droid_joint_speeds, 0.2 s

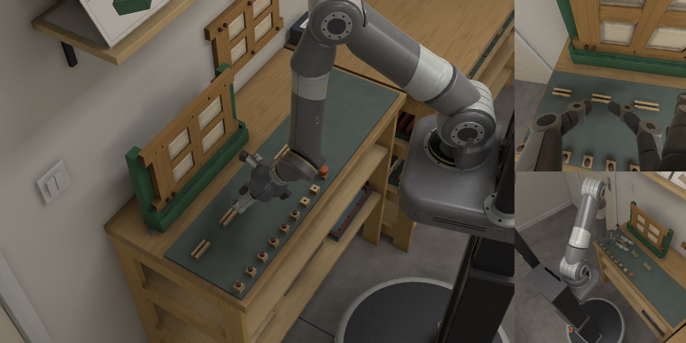R joints -12 43 7 135 41 -46 97, 570 92 137, 64 -7 -77, -15 -99 -4, 24, tips 0 -25 176, 30 125 157, 0 22 178, -30 124 157. Torso joints 954. Base. Camera 113 1133 1505, 24 -62 -75, -95 -31 -5

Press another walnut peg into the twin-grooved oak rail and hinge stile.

[0.32, -0.46, 0.02, 0.20, -0.39, 1.10, -0.34, 0.85, 0.000, 0.000, 0.000, 0.000, 0.000, 0.000, 0.000, 0.000, 0.000, 0.000, 0.000, 0.000, 0.000, 0.000, 0.000, 0.00]
